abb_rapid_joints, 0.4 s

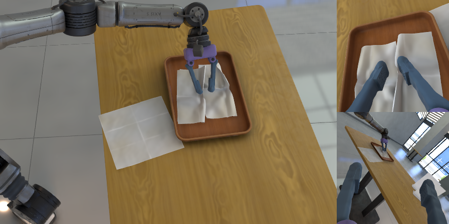R joints 24 31 -6 112 -67 75 -72, 440 -141 1023, 4 100 -7, 91 -1 40, 100. L joints 26 66 -11 41 -69 81 -89, 474 673 805, 55 -50 -67, -67 -74 0, 18. Torso joints 163. Camera 787 62 1769, -31 42 -85, 81 59 0
T_ROB_R: MoveAbsJ [24.3,31.1,-6.0,112.0,-67.1,74.9,-71.9], vmax, fine, tool0;
T_ROB_R: g_MoveTo 100.0;
T_ROB_L: MoveAbsJ [25.6,66.0,-10.6,41.2,-68.5,80.5,-88.6], vmax, fine, tool0;
T_ROB_L: g_MoveTo 17.7;
Set_torso [162.7];

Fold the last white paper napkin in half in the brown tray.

T_ROB_R: MoveAbsJ [24.4,31.1,-6.0,112.0,-67.0,74.9,-71.8], vmax, fine, tool0;
T_ROB_L: MoveAbsJ [3.5,75.1,-2.2,59.0,-55.1,71.1,-81.6], vmax, fine, tool0;
T_ROB_L: g_MoveTo 38.1;
Set_torso [161.9];
